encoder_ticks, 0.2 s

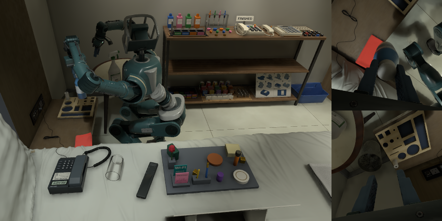R joints 135 46 -97 114 111 -93 67, 399 -169 823, 32 0 -95, 0 100 0, 35. L joints 141 50 -102 104 128 -103 7, 366 213 855, 6 -8 -100, -77 -64 0, 29. Torso joints 17. Base. Camera -283 1425 1547, 8 -81 -59, -99 -13 4
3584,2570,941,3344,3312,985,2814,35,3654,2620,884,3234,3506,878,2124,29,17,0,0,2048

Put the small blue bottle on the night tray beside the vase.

3584,2570,941,3343,3312,985,2814,35,3654,2619,884,3233,3507,877,2123,24,18,6,2,1979
